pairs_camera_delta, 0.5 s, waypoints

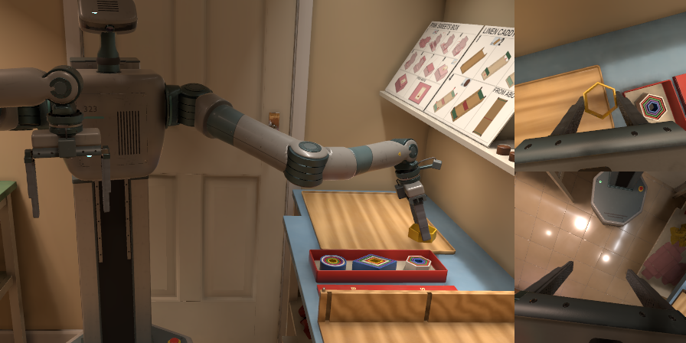R -390 77 1118, -4 95 30, 95 -6 32, 128. L 495 176 1589, 31 91 27, -6 30 -95, 71. Base. Camera 694, 4 -95 -30

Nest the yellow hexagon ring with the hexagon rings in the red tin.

R: position x=+0 y=+0 z=+0 rotation rx=+0.0 ry=+0.0 rz=-0.1 | L: position x=-41 y=+35 z=-108 rotation rx=+0.3 ry=-6.1 rz=-1.9 grip=-6 | base forward=+0 left=+0 turn_left=+0.0
